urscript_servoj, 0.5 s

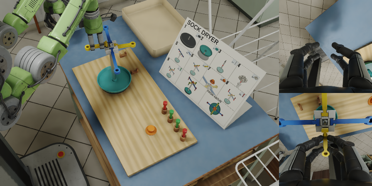R joints -33 -9 92 31 118 150 -105, 451 40 275, 0 0 -100, -25 -97 0, 7, tips 18 -12 147, 18 11 147, -18 11 147, -18 -12 147. L joints 30 -25 60 78 119 150 -127, 383 375 152, 0 0 -100, 82 -58 0, 31, tips 19 24 147, 18 -24 147, -18 -24 147, -18 24 147. Torso joints 841. Base. Camera 190 -810 1108, 29 53 -80, 88 -47 0
servoj([-0.5706, -0.1634, 1.6100, 0.5426, 2.0602, 2.6197, -1.8325]) # right
rq_move(241) # right
set_thumb([0.018, -0.012, 0.147]) # right
set_index([0.018, 0.011, 0.147]) # right
set_middle([-0.018, 0.011, 0.147]) # right
set_ring([-0.018, -0.012, 0.147]) # right
servoj([0.5289, -0.4324, 1.0419, 1.3657, 2.0695, 2.6096, -2.2159]) # left
rq_move(191) # left
set_thumb([0.019, 0.024, 0.147]) # left
set_index([0.018, -0.024, 0.147]) # left
set_middle([-0.018, -0.024, 0.147]) # left
set_ring([-0.018, 0.024, 0.147]) # left
set_torso([0.841])
set_base([0.000, 0.000, 0.0000])

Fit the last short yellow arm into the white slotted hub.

servoj([-0.5715, -0.1754, 1.5717, 0.5813, 2.0845, 2.5892, -1.8062]) # right
rq_move(255) # right
set_thumb([0.018, -0.003, 0.143]) # right
set_index([0.018, -0.002, 0.141]) # right
set_middle([-0.018, -0.001, 0.141]) # right
set_ring([-0.018, 0.001, 0.141]) # right
rq_move(192) # left
set_thumb([0.019, 0.023, 0.147]) # left
set_index([0.018, -0.023, 0.146]) # left
set_middle([-0.018, -0.025, 0.148]) # left
set_base([0.000, 0.000, -0.0001])
